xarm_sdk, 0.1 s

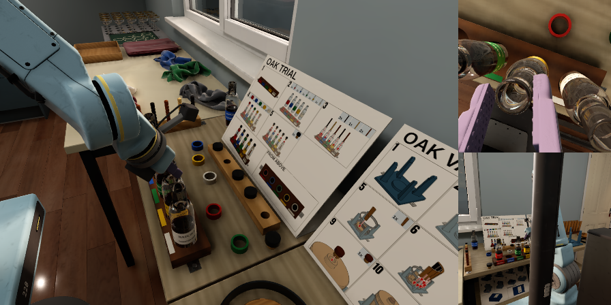R 516 -71 160, 43 25 -87, 51 -86 1, 36. Base. Camera 460 -444 477, 33 73 -60, 91 -41 1
arm.set_servo_cartesian([516.1, -70.9, 159.7, 179.6, -30.1, 31.0])
arm.set_gripper_position(420)
base.move(0.0, 0.0, 0.0)

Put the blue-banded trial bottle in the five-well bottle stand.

arm.set_servo_cartesian([518.3, -70.7, 172.7, 179.6, -30.1, 31.0])
base.move(0.0, -0.2, 0.0)
